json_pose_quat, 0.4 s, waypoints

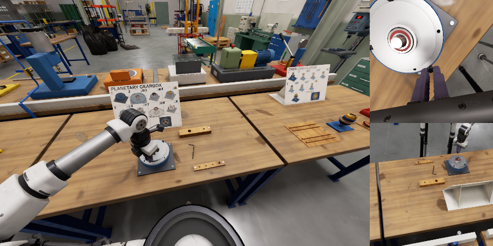R 516 216 122, 0 -1 -100, -41 -91 1, 9. Base. Camera 252 13 606, 72 12 -68, 16 -99 0
{"arm": {"position": [0.516, 0.216, 0.122], "rotation": [0.006, 0.977, -0.212, 0.001], "gripper": 0.009}, "base": [0.000, 0.000, 0.000]}

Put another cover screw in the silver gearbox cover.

{"arm": {"position": [0.522, 0.255, 0.102], "rotation": [0.003, 0.978, -0.210, 0.001], "gripper": 0.000}, "base": [0.001, 0.000, 0.000]}
